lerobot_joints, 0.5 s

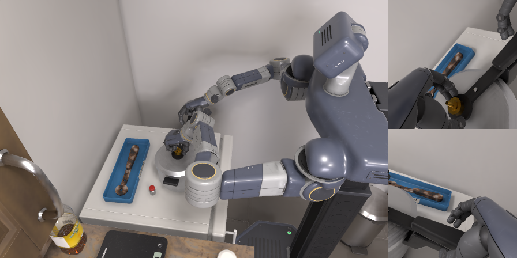R joints 79 70 -97 113 47 -44 56, 502 -230 1004, 19 35 -92, 98 -11 17, 44, tips 15 17 125, 23 76 125, 7 76 125, -10 40 66, -21 39 60. L joints 12 94 -101 91 59 -63 71, 517 -54 1016, 0 0 -100, -94 33 0, 37, tips 15 -21 124, 23 -73 125, 7 -72 125, -10 -40 66, -21 -39 59. Torso joints 636. Base. Camera 312 736 1894, 13 -72 -68, -99 -15 -2
{"right_j1.pos": 79.1, "right_j2.pos": 70.1, "right_j3.pos": -97.4, "right_j4.pos": 113.4, "right_j5.pos": 47.1, "right_j6.pos": -44.4, "right_j7.pos": 56.2, "right_grip.pos": 46, "right_thumb_x.pos": 14.6, "right_thumb_y.pos": 17.0, "right_thumb_z.pos": 124.7, "right_index_x.pos": 23.3, "right_index_y.pos": 76.3, "right_index_z.pos": 125.2, "right_middle_x.pos": 6.6, "right_middle_y.pos": 76.0, "right_middle_z.pos": 125.3, "right_ring_x.pos": -9.8, "right_ring_y.pos": 40.2, "right_ring_z.pos": 65.8, "right_little_x.pos": -21.4, "right_little_y.pos": 39.3, "right_little_z.pos": 59.7, "left_j1.pos": 11.9, "left_j2.pos": 94.1, "left_j3.pos": -100.9, "left_j4.pos": 90.5, "left_j5.pos": 58.5, "left_j6.pos": -62.5, "left_j7.pos": 70.7, "left_grip.pos": 39, "left_thumb_x.pos": 15.4, "left_thumb_y.pos": -20.6, "left_thumb_z.pos": 124.3, "left_index_x.pos": 23.3, "left_index_y.pos": -73.0, "left_index_z.pos": 125.3, "left_middle_x.pos": 6.7, "left_middle_y.pos": -72.4, "left_middle_z.pos": 125.1, "left_ring_x.pos": -9.7, "left_ring_y.pos": -40.1, "left_ring_z.pos": 65.6, "left_little_x.pos": -21.4, "left_little_y.pos": -38.6, "left_little_z.pos": 59.1, "t1.pos": 635.8, "forward.pos": 0.0, "left.pos": 0.0, "turn_left.pos": 0.0}

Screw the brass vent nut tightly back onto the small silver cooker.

{"right_j1.pos": 79.0, "right_j2.pos": 70.3, "right_j3.pos": -97.2, "right_j4.pos": 113.6, "right_j5.pos": 47.4, "right_j6.pos": -44.5, "right_j7.pos": 56.3, "right_grip.pos": 46, "right_thumb_x.pos": 14.7, "right_thumb_y.pos": 17.1, "right_thumb_z.pos": 124.7, "right_index_x.pos": 23.3, "right_index_y.pos": 76.4, "right_index_z.pos": 125.9, "right_middle_x.pos": 6.5, "right_middle_y.pos": 76.4, "right_middle_z.pos": 125.2, "right_ring_x.pos": -9.9, "right_ring_y.pos": 40.4, "right_ring_z.pos": 65.4, "right_little_x.pos": -21.3, "right_little_y.pos": 39.3, "right_little_z.pos": 59.4, "left_j1.pos": -8.7, "left_j2.pos": 92.5, "left_j3.pos": -99.9, "left_j4.pos": 70.8, "left_j5.pos": 62.7, "left_j6.pos": -98.3, "left_j7.pos": 116.6, "left_grip.pos": 39, "left_thumb_x.pos": 15.1, "left_thumb_y.pos": -20.4, "left_thumb_z.pos": 124.3, "left_index_x.pos": 23.3, "left_index_y.pos": -73.1, "left_index_z.pos": 125.3, "left_middle_x.pos": 6.6, "left_middle_y.pos": -72.3, "left_middle_z.pos": 125.0, "left_ring_x.pos": -9.8, "left_ring_y.pos": -40.1, "left_ring_z.pos": 65.7, "left_little_x.pos": -20.7, "left_little_y.pos": -38.7, "left_little_z.pos": 58.5, "t1.pos": 633.9, "forward.pos": 0.1, "left.pos": 0.0, "turn_left.pos": 0.0}
